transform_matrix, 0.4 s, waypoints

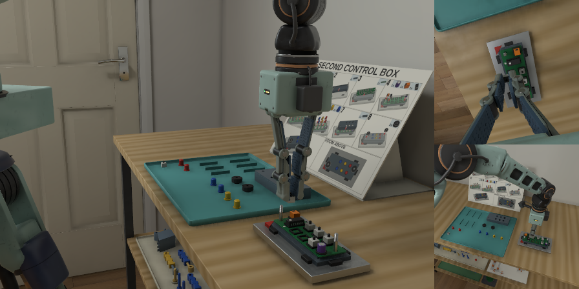R 625 32 102, -1 0 -100, 80 61 -1, 11. Base. Camera 708 -655 338, -28 93 -24, 96 29 0
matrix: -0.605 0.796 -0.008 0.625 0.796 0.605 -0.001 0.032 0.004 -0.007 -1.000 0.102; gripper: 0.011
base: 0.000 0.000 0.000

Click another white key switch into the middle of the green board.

matrix: -0.603 0.798 -0.003 0.654 0.798 0.603 0.004 0.007 0.005 0.000 -1.000 0.088; gripper: 0.000
